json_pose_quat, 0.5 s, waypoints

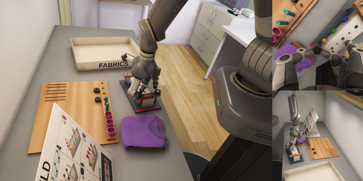R 428 -38 85, 0 0 -100, -31 -95 0, 18, tips 0 -23 158, 30 96 176, 0 19 161, -30 98 175. Camera 367 574 588, 10 -77 -62, -96 -23 14
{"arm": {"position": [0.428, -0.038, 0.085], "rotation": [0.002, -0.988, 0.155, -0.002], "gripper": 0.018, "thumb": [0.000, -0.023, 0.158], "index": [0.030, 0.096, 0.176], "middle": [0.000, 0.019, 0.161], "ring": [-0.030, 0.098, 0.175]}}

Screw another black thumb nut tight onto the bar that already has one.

{"arm": {"position": [0.429, -0.038, 0.085], "rotation": [0.002, -0.979, -0.203, -0.001], "gripper": 0.028, "thumb": [0.000, -0.027, 0.158], "index": [0.030, 0.099, 0.174], "middle": [0.000, 0.024, 0.161], "ring": [-0.030, 0.102, 0.173]}}
